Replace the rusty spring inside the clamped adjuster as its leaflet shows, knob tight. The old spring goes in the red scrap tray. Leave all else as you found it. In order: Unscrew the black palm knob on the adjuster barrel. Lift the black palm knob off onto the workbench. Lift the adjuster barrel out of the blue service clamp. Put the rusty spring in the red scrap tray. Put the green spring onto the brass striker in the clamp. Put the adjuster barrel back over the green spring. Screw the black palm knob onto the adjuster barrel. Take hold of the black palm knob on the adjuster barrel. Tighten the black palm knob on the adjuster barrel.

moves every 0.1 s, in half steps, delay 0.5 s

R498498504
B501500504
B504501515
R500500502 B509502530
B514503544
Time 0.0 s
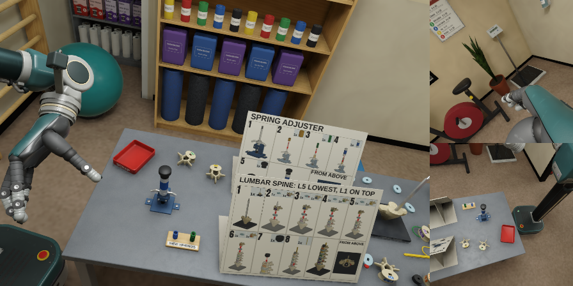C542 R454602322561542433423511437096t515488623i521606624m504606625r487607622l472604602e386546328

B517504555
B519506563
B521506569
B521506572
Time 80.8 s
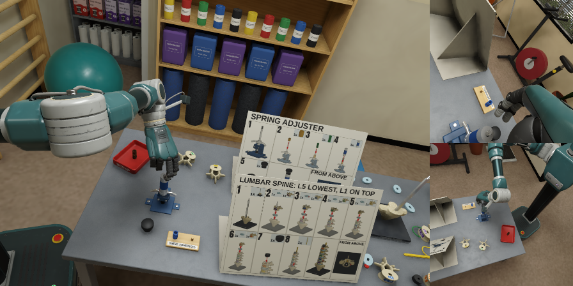C542 R489663393499600498555499416046t515516624i524577626m505577626r490541560l478540554e454583342

R484578470502460498500r500500502l500500502e482572435
R487570474502466498500e479564443
R490554483502474498500e483546462
R493536491502482500500r500499501e489524478
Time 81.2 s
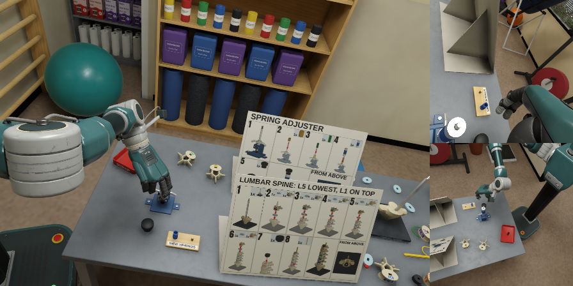C542 R484671381499600499576500435048t515515624i524578625m506578625r490541563l479539558e450585327

R496518498500492500500
hold
hold
hold
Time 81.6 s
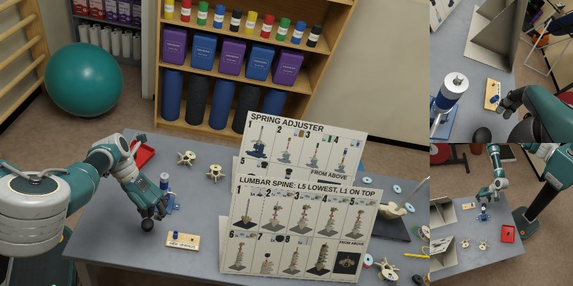C542 R481689374500600500592500461048t515515624i524578625m506578625r490541565l479539560e446602311

R498512502
R498528504
R498538504
R496540501
R496536501
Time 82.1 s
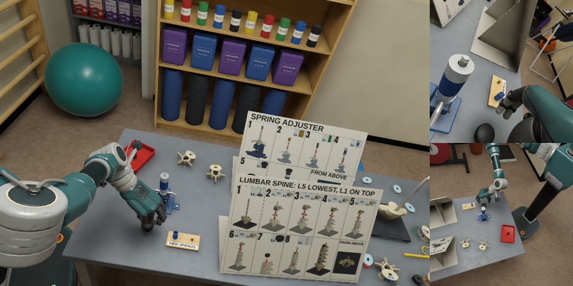C542 R481692373500600500593500464048t515515624i524578625m506578625r490540566l479539560e446603310

R498526502
R498512502
hold
R498500502
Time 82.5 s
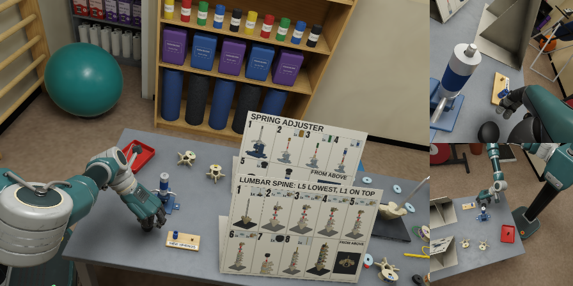C542 R481698374500600500593500464048t515515624i524578625m506578625r490540566l479539560e447607312

hold
hold
hold
Rt500505500i500495500m500496500
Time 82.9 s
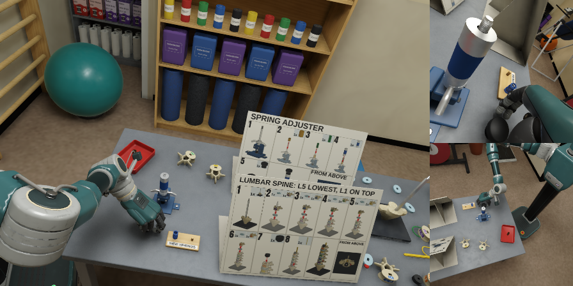C542 R481703374500600500593500464048t515515624i524578625m506578625r490540566l479539560e448609313

hold
Rt500505500i500495500m500496500
Rt500504500i500494500m500496500
Rt500504500i500495500m500496500
Rt500504500i500494500m500496500
Rt500501500i500494500m500496500
Rt500507498i499496499m500497499l500500499
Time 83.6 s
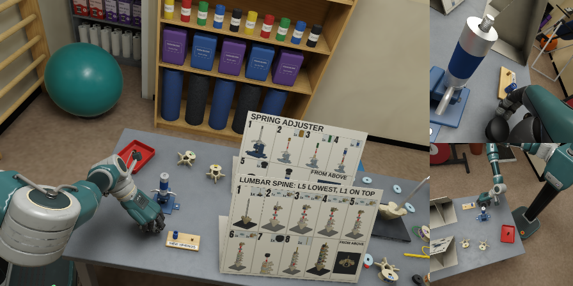C542 R481703374500600500593500464040t515519624i524574626m506574625r490540566l479539560e448610313

Rt502525493i498490497m500491497r500500498l500500498
Rt504539485i497483494m499484494r500500497l501500497
R498488500t505542482i497479492m499481492r500500497
R498468500500498500500i497477492m499479491r500500497l501501497
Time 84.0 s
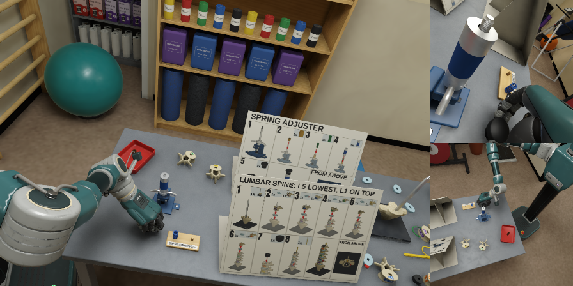C542 R481703374500600500593500464033t515522625i524568626m506570625r490540566l479539560e448610313

R500446504500490498500r500500497
R501424508500478498500r500500497l500500498
R502410514500464500500t504541482r500500497l500500498
R504404519500450500500e457470442
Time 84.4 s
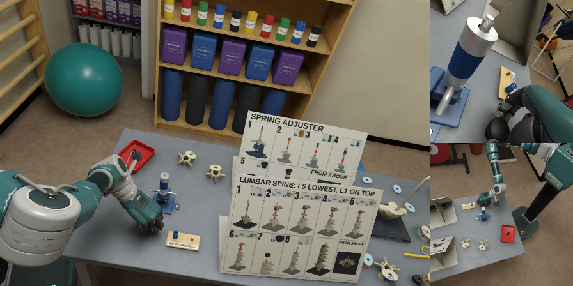C542 R481703374500600500593500464028t516525624i523567626m506569625r490540564l479539557e448609313

R505400523500440500500r500501497l500501498e453474444
R507400525500434498500e457466458
R511406538500432498500e469462474
R516416550498430500500r499501499l500501499e488466497
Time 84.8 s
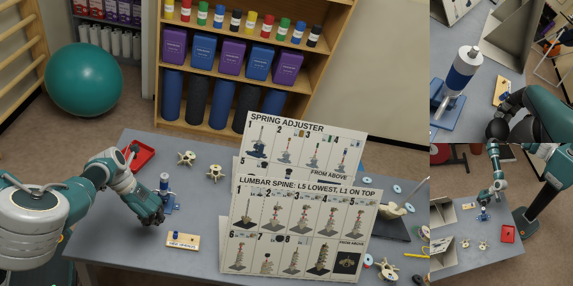C542 R481690374500600500597500475028t516525624i523567626m505569625r491540560l479540555e443601307

R520438565498432500500
R525464574500438500500
R521494561502454500500t503541482r500502499l500500499
R510520533502476498500
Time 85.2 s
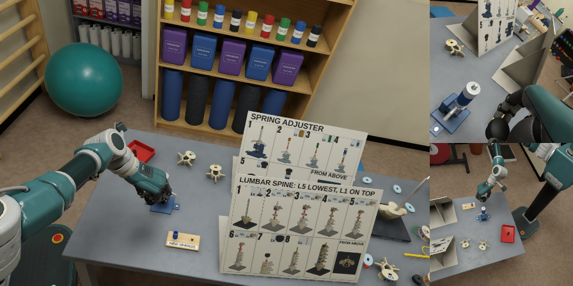C542 R483668380500600500598500521028t516525624i523567626m505569625r491541557l479541552e435594298

R500526512
hold
R496504501500500500500
hold
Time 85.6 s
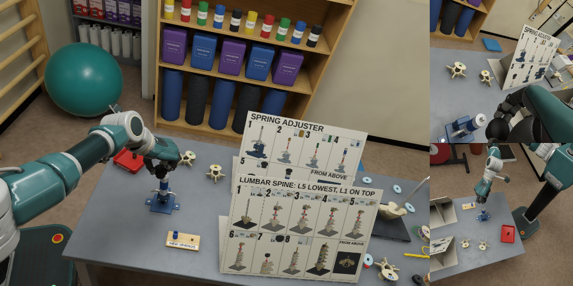C542 R488657394500600500577501564028t516525624i523567626m505569625r490541557l478542551e439590304

R498500502
R498502502
R496508503
R496512503
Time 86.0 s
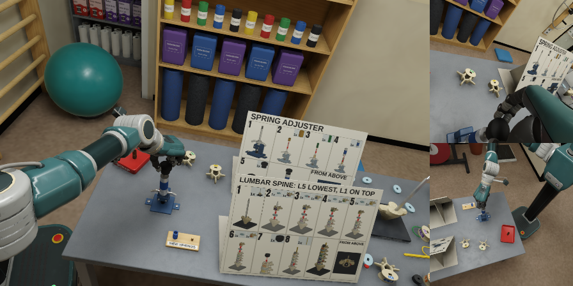C542 R489661396500600501573500568028t515525624i523567626m505569625r490543556l478542551e440591305

R498512504
R498510502
R498510502
R496508501
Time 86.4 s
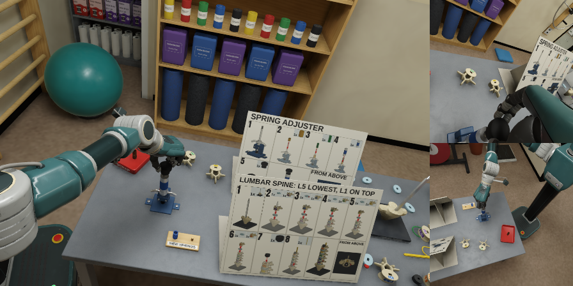C542 R489662397500600500573500568028t515525624i523567626m505569625r490543556l478542551e441592305

hold
hold
R498502502498530500500
R498502502498560500500
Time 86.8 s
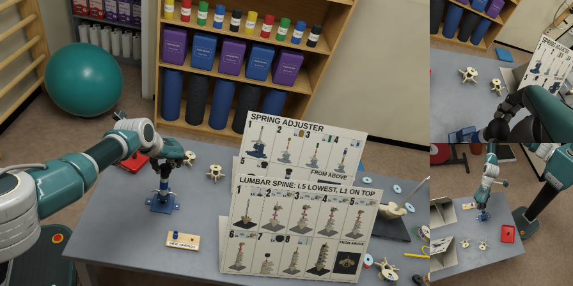C542 R489664397500600500573500568028t515525624i523567626m505569625r490543556l478542551e441593306

R498502502500584500500e526514535
R500502502500600500500
R500502502500608500500
R500502502500610500500
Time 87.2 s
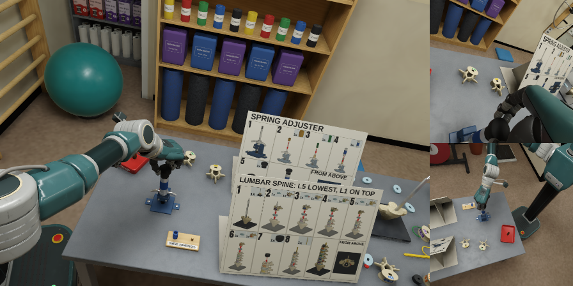C542 R489665397500600500575500566028t515525624i523567626m505569625r490543556l478542551e442593307

R500502502500608502500e536492595
R500504500500608502500
R500504500498608502500e525508590
R498504500498608502500e517494591
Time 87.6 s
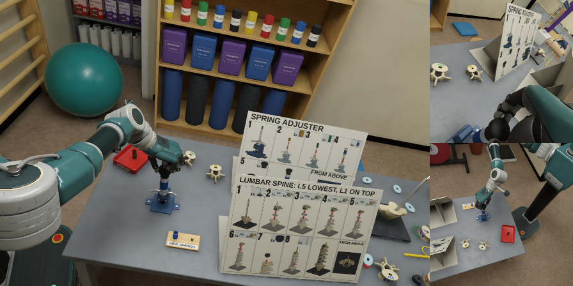C542 R489665397500600500600500507028t514525624i523567626m505569625r490543556l478542551e449594319

R498504500498608502500e507476586
R498506500500608502500e504484577
R498504500500608502500e502496563
R498504500500608502500
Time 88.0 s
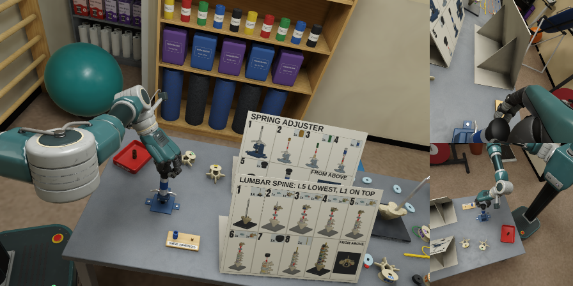C542 R490665397501600501574500432028t513525624i523566625m505569625r490543556l478542551e456594338

R498504500500608500500t507541482
R498504500502608500500
R498506500502608500500e505530495
R498506500502610500500
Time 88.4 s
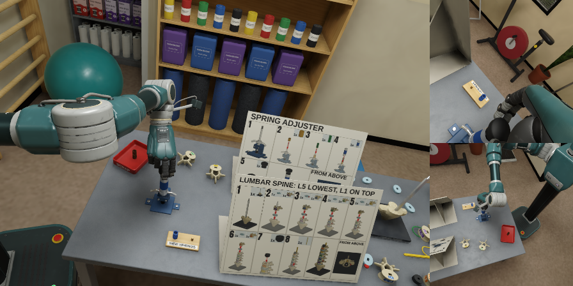C542 R490665397501600500502500400028t513525624i523566626m505569625r490543556l478542551e457590354

R498504500502610500500
R498504500502608500500
R498504502500608500500
R498504502500610500500
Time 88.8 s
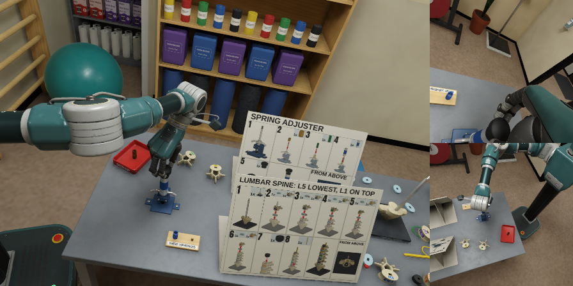C542 R490665396500600500429500429028t513525624i523567626m505569625r490543556l478542551e458596356

R498504502502610498500
R498504502502610498500
R500504502502608498500
R500502502502606498500
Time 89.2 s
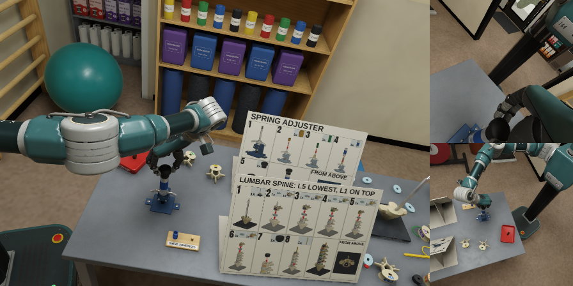C542 R489665396500600499400500502028t514525624i523567626m505569625r490543556l478542551e458599344

R500502502502594498500e461472429
R500502502502574500500
R500502502502544500500
R500502500
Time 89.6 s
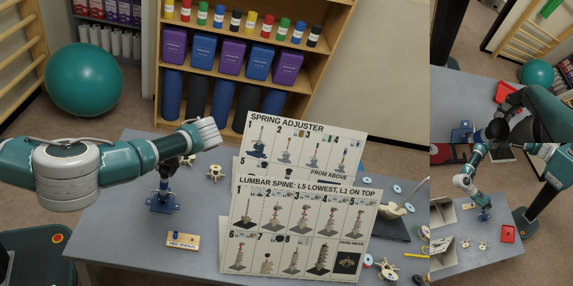C542 R489665396500600499426501567028t514525624i523567626m505569625r490543556l478542551e454599328

hold
hold
R500500500t503522493i499488496m500489496
R500498500t499500500i500499500m500499500
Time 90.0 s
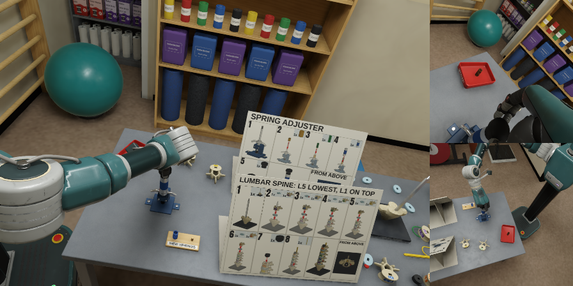C542 R489665396499600500488500599028t515525624i523567626m505569625r490543556l478542551e446593313

Rt500499500i500501500m500501500
R498498500500496498500t500499500i499501500m500501500
R500500500500472498500t500499500i499502500m500502500
R500500500500442500500t500498500i499502500m500502500
R502500500498418500500t500493500i500506500m500507500r500499504l500499503
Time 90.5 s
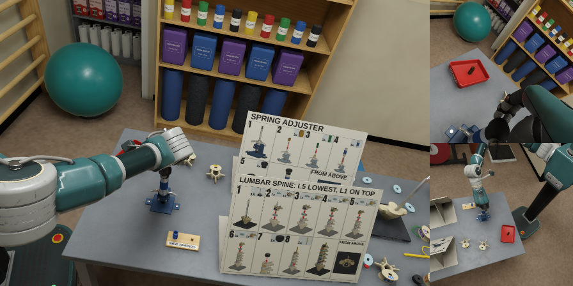C542 R489665396499600500491500600030t515524624i524567626m505569625r490543556l478542551e445592312

R502500500498402500500t500495500i500506499m501507500
R500500504500394500500t500498500m501504500r500498507l501498506
R498500504500392500500i500500499m501499500
R498500504498392500500i500499500m500497500r500501503l500500503
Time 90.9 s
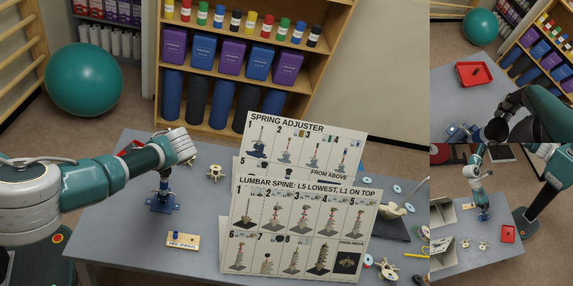C542 R489665396500600500469500595035t515522624i523571626m505572625r490543556l478542551e448595315

R498498504498394500500m500497500r500500502l500500502e518502599
R496498503498394500500
R496498501498392498500r500499502
R498500500498392498500l501500501
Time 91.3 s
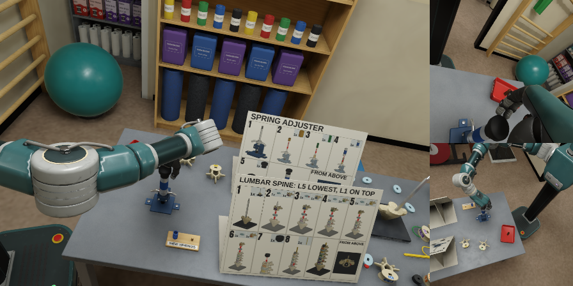C542 R490665396500600501412500547045t515518624i523576625m506578625r490541563l479539557e456600334

R498498502498392498500e496464546
R498498502498394498500
R498496502498394498500e493458511
R498498502500392498500
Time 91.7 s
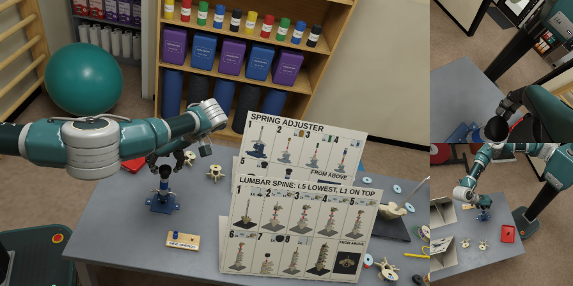C542 R490665397499600501405500468043t515518624i523576625m506575625r490541565l478539559e458600351

R496498501500392498500
R496500501498394498500
R498498502498394498500
R498498502500394500500
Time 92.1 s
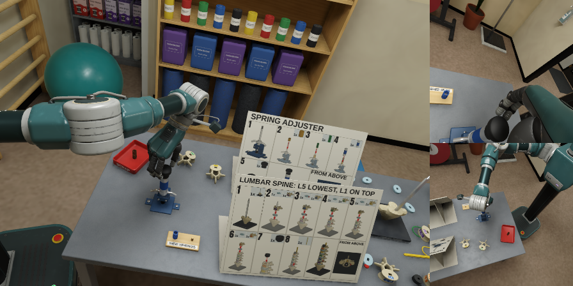C542 R490665397500600500457500410043t515518624i523576625m506575625r490541566l479539559e457592356

R496498501500394500500
R496498501500394500500
R496498501500394498500
R496498501500394498500
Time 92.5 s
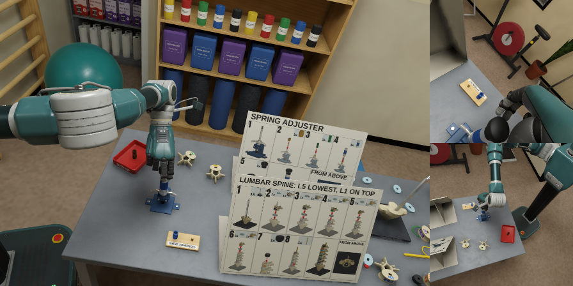C542 R490665397500600500537500407043t515518624i523576625m506575625r490541566l479539559e455584349

R496498501502396500500e468530397
R498498500502398500500e465548395
R498498498502400498500
R500498500502412498500e470528436
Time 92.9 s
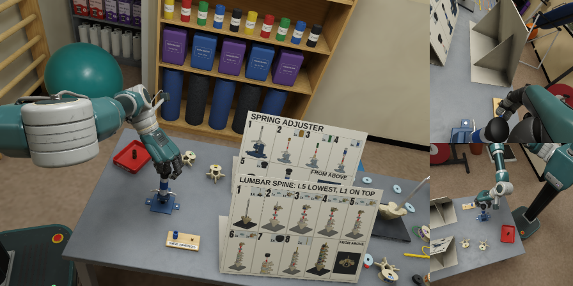C542 R490665397500600500593500462043t515518624i523576625m506575625r490541566l479539559e451581332

R500498500500428498500e481526459
R500500500500456500500
hold
hold
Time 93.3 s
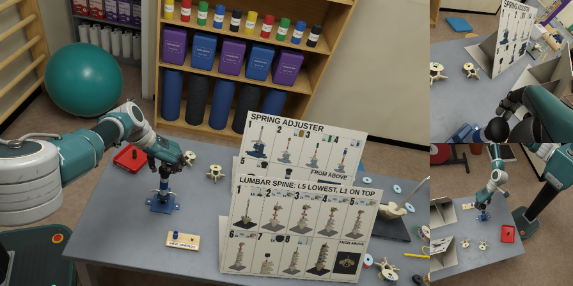C542 R489665397500600499592501539043t515518624i523576625m506575625r490541566l479539559e444588312

hold
hold
hold
hold
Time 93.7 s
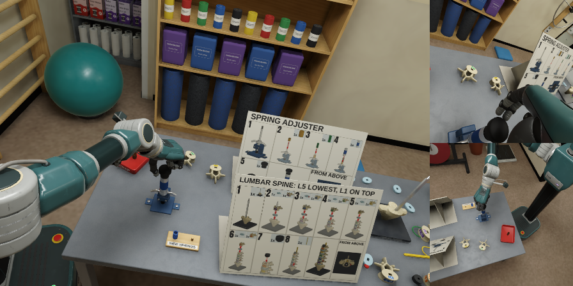C542 R489665397500600499573500569043t515518624i523576625m506575625r490541566l479539559e442591307

R498500502
hold
R498500502
hold
Rt500502500i500498500m500498500
R498500502500498500500t500505500i500496500m500495500
R498498502500496500500i500496500m500495500
R498498502500496500500t500504500i500496500m500495500
Rt500501500i500496500m500495500
Rt500499500i500496500m500499500
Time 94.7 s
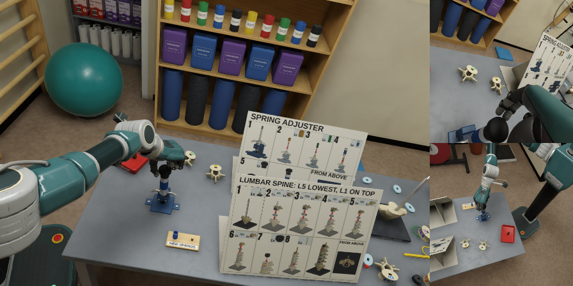C542 R490665396500600500573500568042t515518624i523575625m506575625r490541566l479539559e442591307

R496500500500504500500i500496500
R496500500500526500500t501516497i500495499m500492497r500500499l500500499
R496500501500554500500t503531491i499487496m499485494r500500497l500500497
R498500502500580500500t505540483i497480493m499479491e523522527
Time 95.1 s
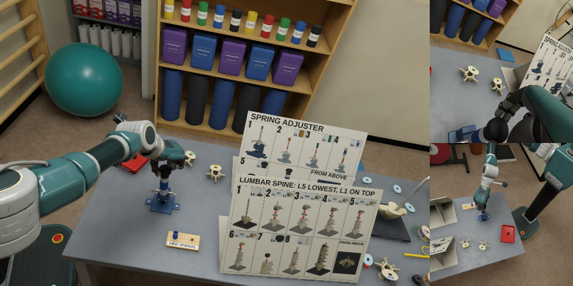C542 R490665397500600500572500570033t515522625i523570625m506569626r490541566l479539559e441591307

R498500502500598500500t505540482i497479493m499478490r500500497l500500497
R498500502500608500500r500500497
R500500504498610500500r500500497l501501498
R500502502498608502500r500500497l501501498e538490596
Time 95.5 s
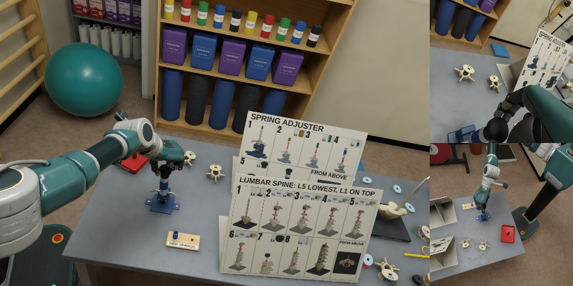C542 R489665396500600500584500554030t515524624i524568625m506569625r490541565l479539558e443591308

R500502502500608502500e531488595
R500502502500608502500i497480493r500501497l500500498
R498502502498608502500e519506587
R498502502498608502500e511490586
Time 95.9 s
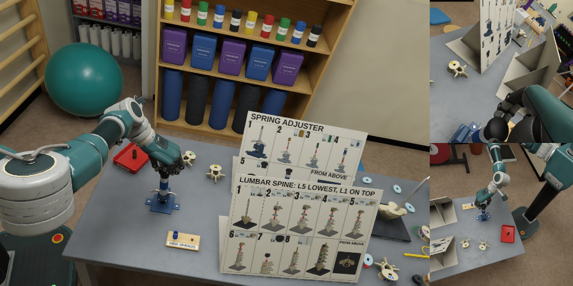C542 R489665397500600500598500479028t515525624i524568625m506568625r490540561l479540555e451594322

R498504502500608502500r499501499l500501499e504480579
R498504500500608502500
R498504500500608502500e502506549
R500504500502608502500t507540483r500501499l500501499
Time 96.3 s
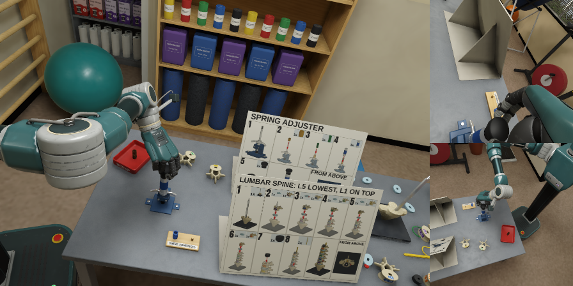C542 R490665397501600500553500415028t514525624i524568625m506568625r491541557l479540552e456593342

R500502502502608500500
R498502502502608500500
R500504502502608500500
R500504500502608500500e502518468
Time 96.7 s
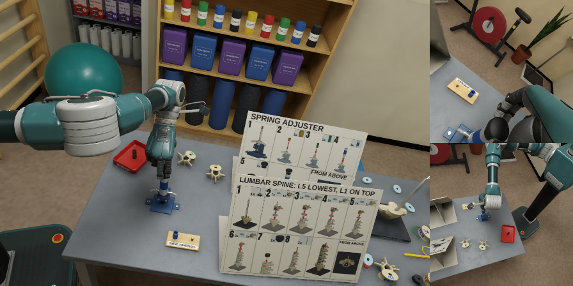C542 R490665397500600499475499403028t514525624i524567625m506568625r490542557l478541551e457591355

R500504500502608500500
R500504500502610500500
R500502500502610498500
R500502500502610498500
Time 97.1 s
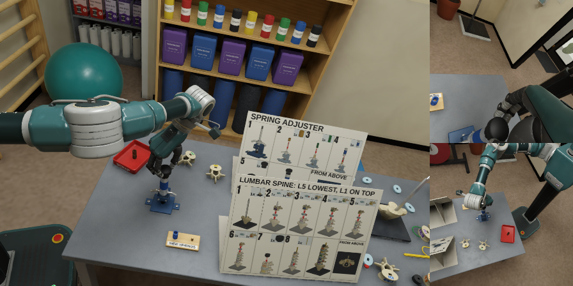C542 R490665397500600499418500443028t515525624i524568625m506568625r490543556l478542551e458596356

R500502500502610498500
R500502500502608498500
R500502500502608498500
R500500500504596499500
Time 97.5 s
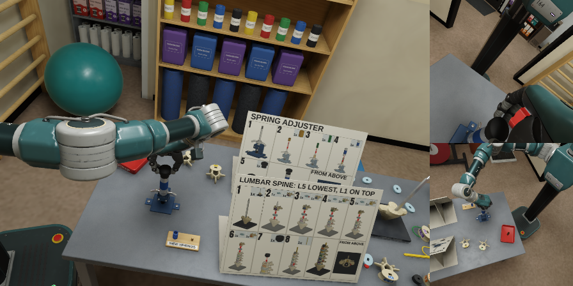C542 R489665397500600499405500530028t515525624i524568625m506568625r490543556l478542551e457598340

R500500500504576499500
R500500502502546498500
hold
hold
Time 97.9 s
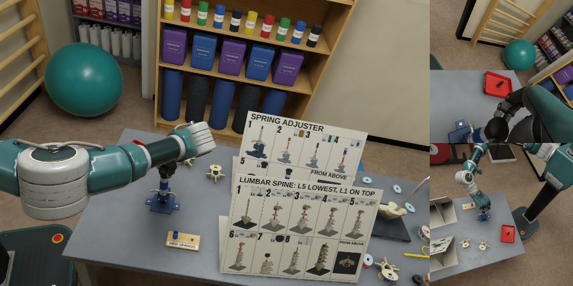C542 R489665397500600498447501585028t515525624i524568625m506568625r490543556l478542551e452596325

hold
Rt503523493i498488497m500488496
R500498500t500502500i500499500m500499500
Rt500499500i500501500m500501500
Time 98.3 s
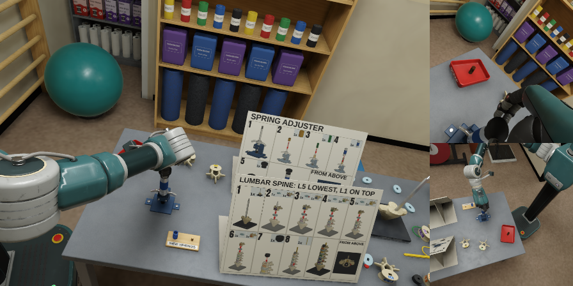C542 R489665396500600500490500600028t515525624i524568625m506568625r490543556l478542551e446592313

R500498500500496500500t500499500i500501500m500501500
R500500500500472500500t500499500i500501500m500501500
R500500502500444498500t500498500i500502500m500502500
R498502502500418500500t500493499i499506499m500507499r500498502l500499501
R498500502500400500500t499495500i499506499m500507499r500498506l501497503
R498500502500394500500t499498500m500503500r500500505l500498504
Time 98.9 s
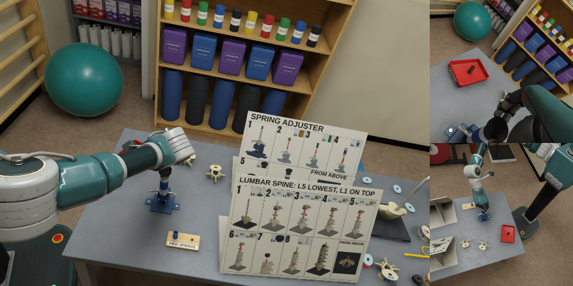C542 R490665396500600500490500600033t516523624i524570625m506570626r490543556l478542551e446591313

R498500504498394500500i500500501m500499500r500500503l501498504
R496500503498392500500i500498500r500500502l500499505e525508604
R496500501498392500500i500497500r500500502
R498498502498394498500r500500502
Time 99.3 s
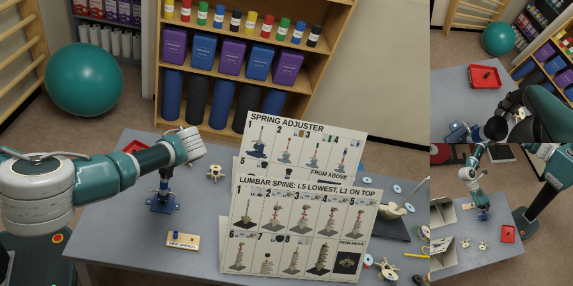C542 R490665396500600500454500589039t516520624i524574625m506574625r490542556l478542551e450596320

R498498502498394498500r500500502l501500502
R498498502498392498500r500500502
R498498502498392498500e499478540
R498498502498392498500r500499501
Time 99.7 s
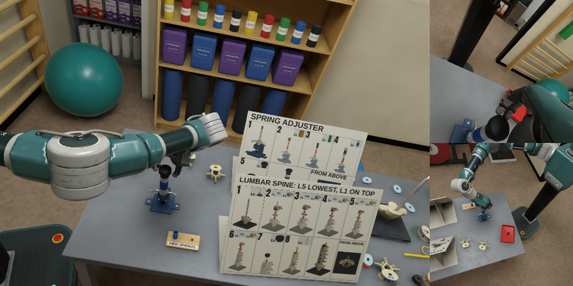C542 R490666397500600501402500518043t515518624i524576625m506576625r490541562l478539557e458600344

R498498502498392498500r500499501
R498498502498394498500
R498498502500394500500e492464481
R496498501500394500500
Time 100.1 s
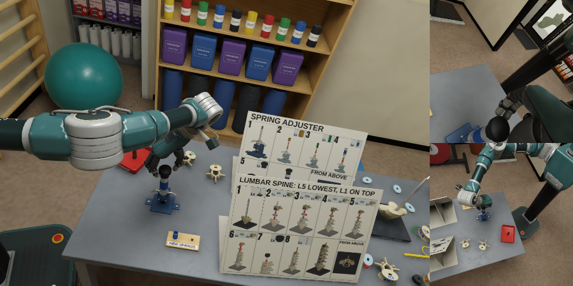C542 R490666397500600501419500442043t515518624i524575625m506576625r490541565l479539560e458597355

R496498503500394498500
R496498503500394498500
R496498501500394500500
R496498501500394500500e479480425
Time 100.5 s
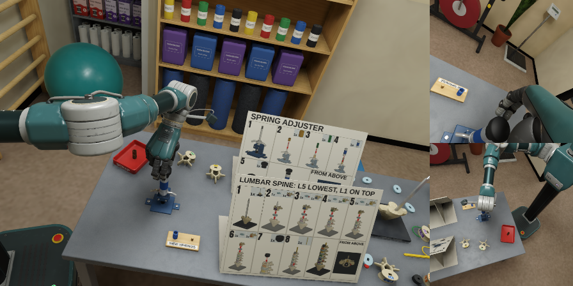C542 R490666397500600500486500401043t515518624i524575625m506576625r490540566l479539560e457590353

R496498501500394498500
R496498501500394498500
R496498500502394500500e467530391
R498498500502396500500
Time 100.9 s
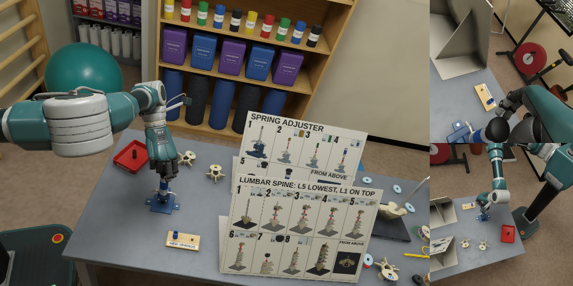C542 R490666397500600500562500422043t515518624i524575625m506576625r490540566l479539560e454584341

R500498498502400498500
R500498502502412498500e471528440
R500498502502428498500
R502500500502458500500
